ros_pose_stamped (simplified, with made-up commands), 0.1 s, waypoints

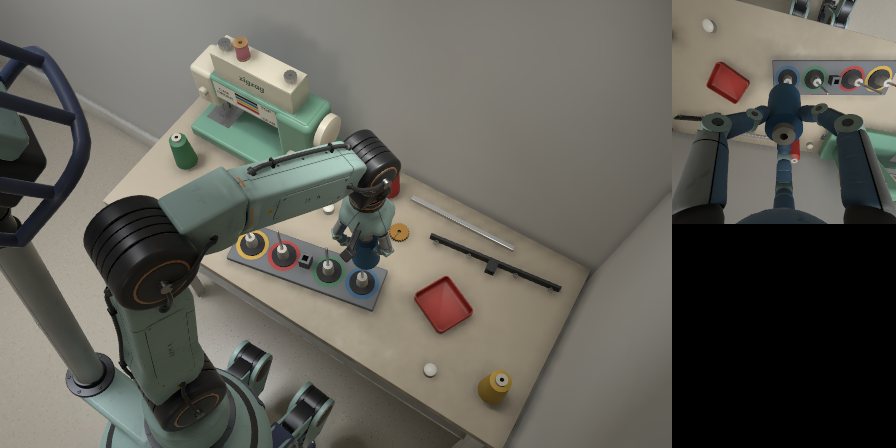R 351 -115 247, 0 -1 -100, 30 96 -1, 35, tips 0 -26 146, 22 13 146, -21 12 146. Base. Camera -53 -358 1230, 36 28 -89, 56 -83 -3
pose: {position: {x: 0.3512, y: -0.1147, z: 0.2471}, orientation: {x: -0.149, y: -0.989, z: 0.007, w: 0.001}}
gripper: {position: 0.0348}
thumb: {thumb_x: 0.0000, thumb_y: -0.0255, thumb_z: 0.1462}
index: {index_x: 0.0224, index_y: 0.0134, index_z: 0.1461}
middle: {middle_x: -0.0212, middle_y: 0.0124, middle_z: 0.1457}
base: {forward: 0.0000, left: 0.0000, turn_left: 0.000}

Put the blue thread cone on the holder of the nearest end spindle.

pose: {position: {x: 0.3501, y: -0.1052, z: 0.2358}, orientation: {x: -0.149, y: -0.989, z: 0.001, w: 0.004}}
gripper: {position: 0.0208}
thumb: {thumb_x: 0.0000, thumb_y: -0.0086, thumb_z: 0.1391}
index: {index_x: 0.0042, index_y: -0.0005, index_z: 0.1369}
middle: {middle_x: -0.0048, middle_y: 0.0009, middle_z: 0.1367}
base: {forward: 0.0003, left: -0.0004, turn_left: 0.000}
